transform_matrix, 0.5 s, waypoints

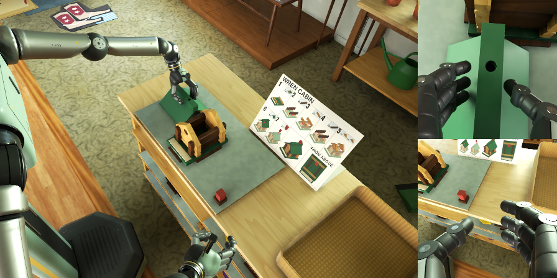R 476 -508 298, 69 42 -59, 51 -86 0, 36, tips 0 -28 144, 23 26 146, 0 26 147, -23 26 146. L 708 219 97, 8 -52 -85, -99 -15 0, 44, tips 0 31 145, 23 -30 146, 0 -30 147, -23 -32 146. Base. Camera 291 -772 1181, 29 54 -79, 89 -46 2
right matrix: 0.504 0.515 0.693 0.476 0.304 -0.857 0.415 -0.508 0.808 0.002 -0.589 0.298; gripper: 0.036; thumb: 0.000 -0.028 0.144; index: 0.023 0.026 0.146; middle: 0.000 0.026 0.147; ring: -0.023 0.026 0.146
left matrix: 0.127 -0.988 0.084 0.708 -0.839 -0.152 -0.522 0.219 0.529 -0.004 -0.849 0.097; gripper: 0.044; thumb: 0.000 0.031 0.145; index: 0.023 -0.030 0.146; middle: 0.000 -0.030 0.147; ring: -0.023 -0.032 0.146
base: 0.000 0.000 0.000

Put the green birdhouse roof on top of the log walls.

right matrix: 0.505 0.514 0.693 0.476 0.303 -0.858 0.415 -0.509 0.808 0.000 -0.589 0.297; index: 0.023 0.025 0.146; middle: 0.000 0.025 0.146; ring: -0.023 0.025 0.146
left matrix: 0.148 -0.976 0.160 0.728 -0.844 -0.209 -0.493 0.251 0.515 -0.062 -0.855 0.107; gripper: 0.043; middle: 0.000 -0.030 0.146; ring: -0.023 -0.029 0.146
